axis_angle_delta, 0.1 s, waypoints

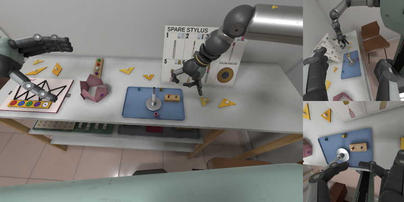R 525 -167 140, 10 33 -94, -21 -92 -34, 23, tips 0 -21 129, 23 103 129, 0 19 130, -23 103 129. L 405 223 362, -4 -93 -36, -90 19 -40, 126, tips 0 76 145, 23 -74 147, 0 -74 147, -23 -74 147. Camera 125 -4 604, 56 -4 -83, -7 -100 0

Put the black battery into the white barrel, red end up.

right position: -0.3 1.1 -2.5; rotation: -0.64 -0.49 0.59 27.7; gripper: 2.3; thumb: 0.0 0.0 0.0; index: 0.0 0.1 0.0; middle: 0.0 -0.1 -0.1; ring: 0.0 0.1 0.0
left position: -0.1 0.0 0.0
